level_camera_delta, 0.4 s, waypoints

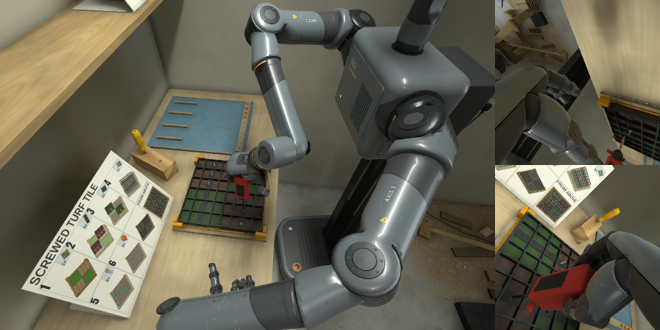R -18 633 464, 11 96 24, -94 2 33, 35, tips 16 20 123, 26 71 125, 6 72 124, -14 43 57. L -47 689 192, -2 24 97, -77 -63 14, 94, tips 17 8 123, 29 -101 125, 6 -103 125, -13 -40 67. Base. Camera 1726, 0 77 63, 100 0 0

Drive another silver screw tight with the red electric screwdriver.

R500505500500500499484t510549478i498474491m500475489r500500500 L499500500500500500501t500500500i500500500m500500500r500500500 B500500500
